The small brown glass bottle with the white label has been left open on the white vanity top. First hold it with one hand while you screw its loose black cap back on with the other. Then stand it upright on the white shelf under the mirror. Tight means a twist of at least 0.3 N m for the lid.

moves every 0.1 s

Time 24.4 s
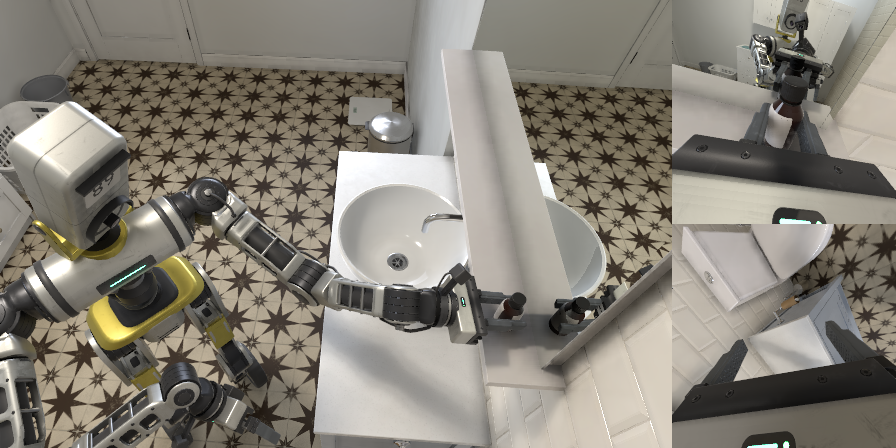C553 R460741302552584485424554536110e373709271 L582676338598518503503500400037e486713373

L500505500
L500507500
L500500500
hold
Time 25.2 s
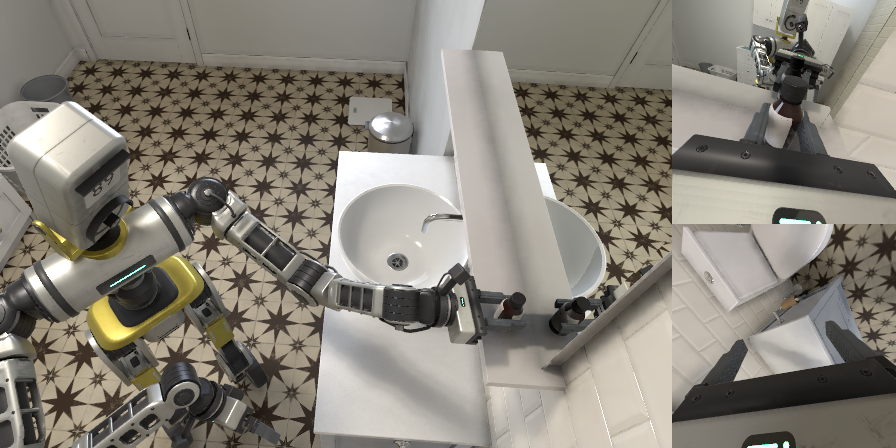C553 R460741302552584485424554536110e373709271 L582676338598517503503500400037e486713373

L500500500500500500516
hold
hold
hold
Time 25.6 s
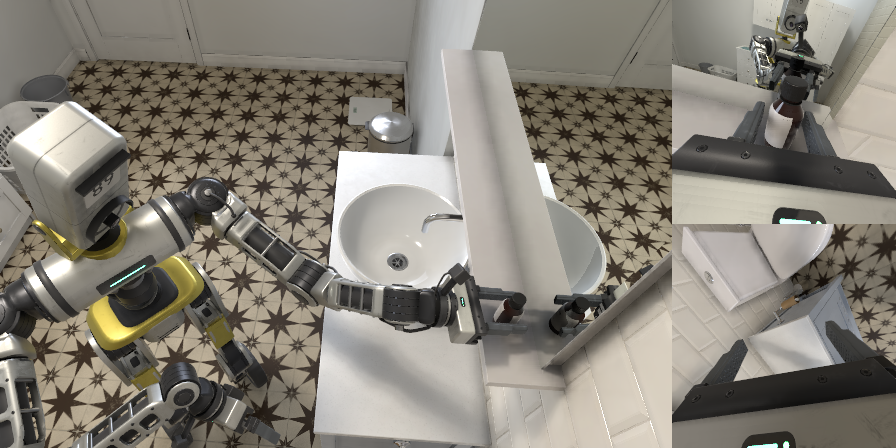C553 R460741302552584485424554536110e373709271 L582676338598517503503499400053e486713373

L498500500500500500540
L490499500500500500540
L480497499501500501527
L470494499
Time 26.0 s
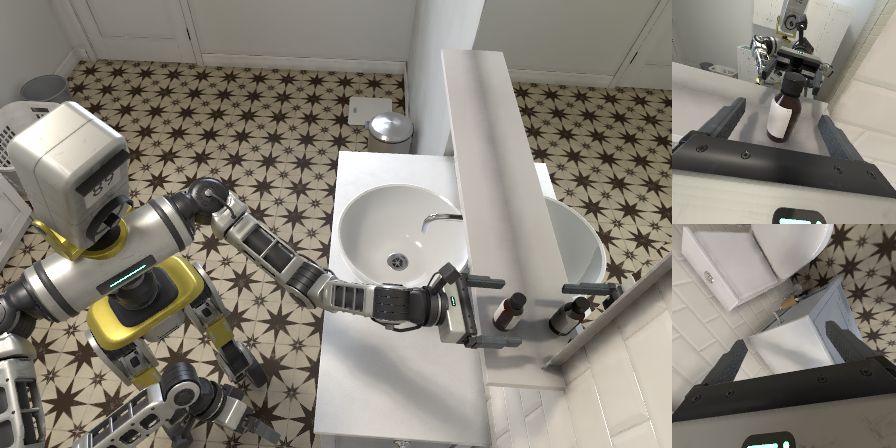C553 R460741302552584485424554536110e373709271 L576675338598518503503500400110e485715373

L465492499500500500500
L464492499
L467492499e493508496
L474494500
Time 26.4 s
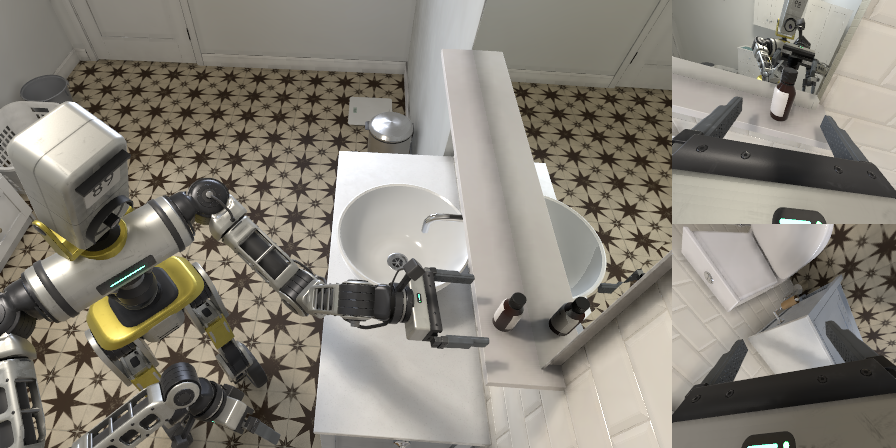C553 R460741302552584485424554536110e373709271 L562672338598517502503500400110e481720371

L483496500
L492498499
hold
hold
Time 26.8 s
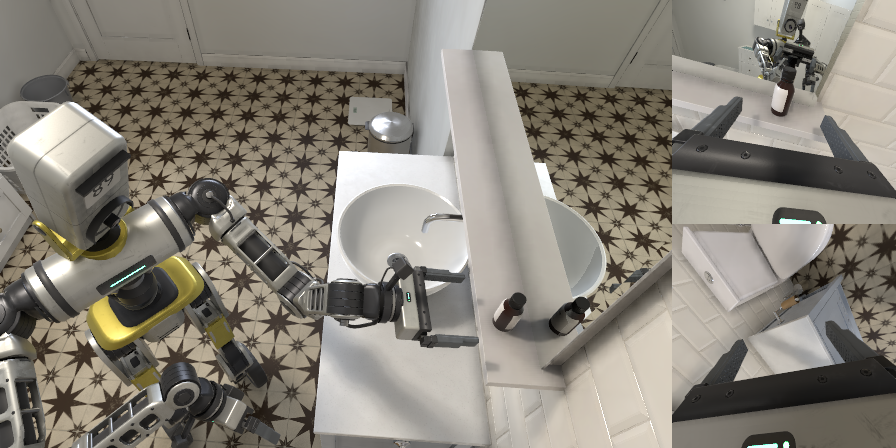C553 R460741302552584485424554536110e373709271 L558671338598518503503500400110e480720370

hold
hold
hold
hold
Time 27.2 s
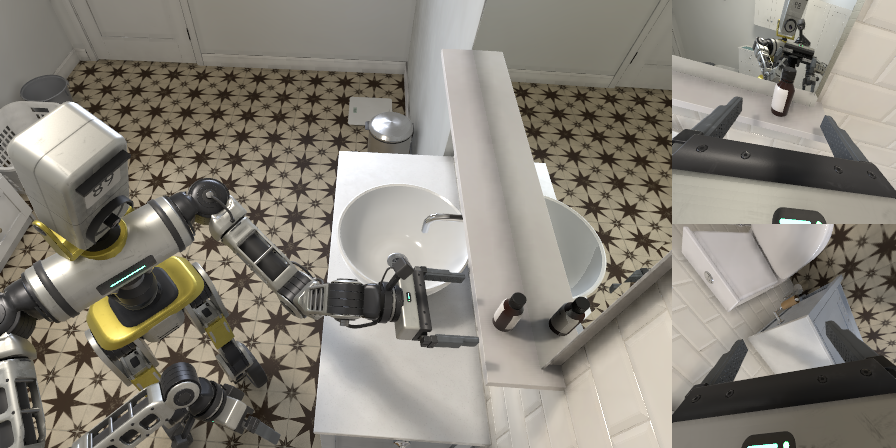C553 R460741302552584485424554536110e373709271 L558671338598518503503500400110e480720370

hold
hold
hold
hold
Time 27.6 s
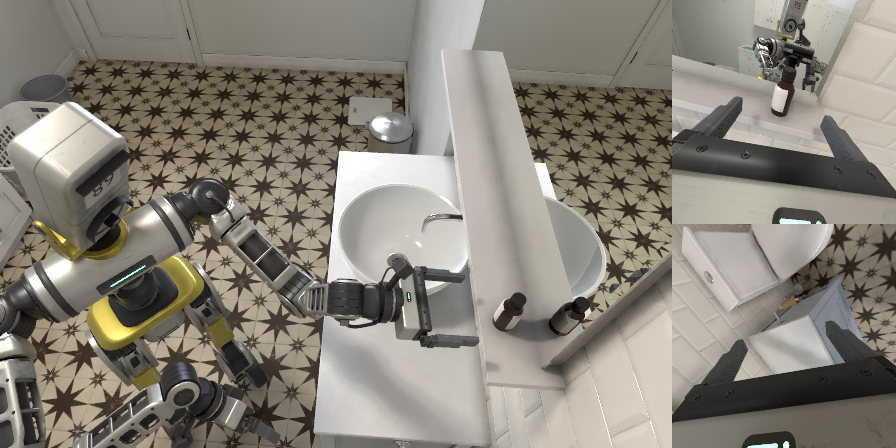C553 R460741302552584485424554536110e373709271 L558671338598518503503500400110e480720370

done
